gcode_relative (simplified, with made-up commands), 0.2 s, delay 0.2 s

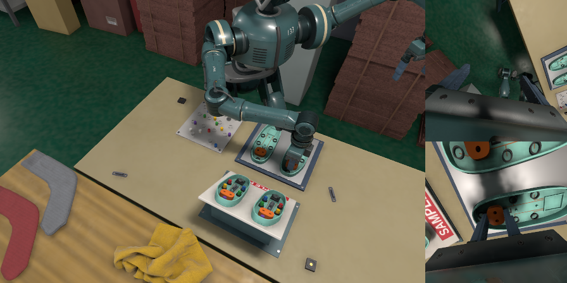R 554 -94 37, 0 -1 -100, -69 72 0, 33. L 471 342 271, -1 -1 -100, 0 -100 1, 110. Base. Camera 1048 -539 897, -61 18 -77, 29 96 -1

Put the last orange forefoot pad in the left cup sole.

T1 G91 G1 X0.1 Y0.4 Z2.1 A0.0 B0.0 C0.0 S22.9
